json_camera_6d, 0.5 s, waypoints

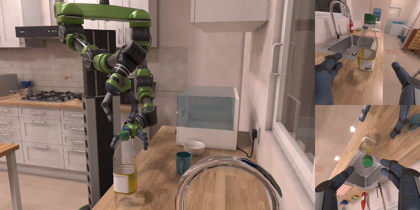R -127 39 919, 10 99 1, 89 -10 45, 59, tips 0 -39 145, 12 37 146, -12 37 146. L -114 161 1039, -3 48 -88, -100 0 4, 115, tips 0 67 146, 12 -66 146, -12 -66 146. Camera 558, 0 -98 -21
{"right": {"position": [-0.127, 0.039, 0.919], "rotation": [-0.448, 0.039, 0.893, 0.888, -0.097, 0.449], "gripper": 0.059, "thumb": [0.000, -0.039, 0.145], "index": [0.012, 0.037, 0.146], "middle": [-0.012, 0.037, 0.146]}, "left": {"position": [-0.114, 0.161, 1.039], "rotation": [-0.021, -0.879, -0.476, -0.999, 0.005, 0.036], "gripper": 0.115, "thumb": [0.000, 0.067, 0.146], "index": [0.012, -0.066, 0.146], "middle": [-0.012, -0.066, 0.146]}}

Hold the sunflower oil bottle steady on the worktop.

{"right": {"position": [-0.126, 0.038, 0.911], "rotation": [-0.477, 0.062, 0.877, 0.871, -0.102, 0.481], "gripper": 0.060, "thumb": [0.000, -0.040, 0.145], "index": [0.012, 0.038, 0.146], "middle": [-0.012, 0.038, 0.146]}, "left": {"position": [-0.116, 0.157, 1.035], "rotation": [-0.009, -0.890, -0.456, -1.000, 0.002, 0.015], "gripper": 0.115, "thumb": [0.000, 0.067, 0.146], "index": [0.012, -0.066, 0.146], "middle": [-0.012, -0.066, 0.146]}}
